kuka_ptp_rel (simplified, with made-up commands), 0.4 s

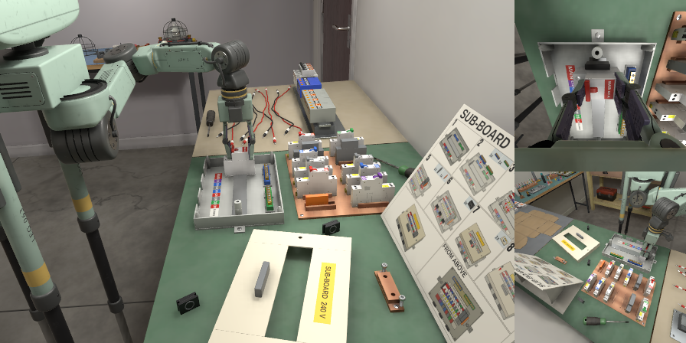R joints -95 100 76 130 -107 -94 53, 537 166 76, 1 0 -100, 100 0 1, 44. Torso joints 613. Base. Camera 587 -812 527, -1 88 -47, 100 -3 -6

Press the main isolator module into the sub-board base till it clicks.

PTP_REL {A1 -0.05, A2 0.36, A3 -1.09, A4 -0.22, A5 -0.93, A6 -0.59, A7 0.03}
GRIP(34.4)
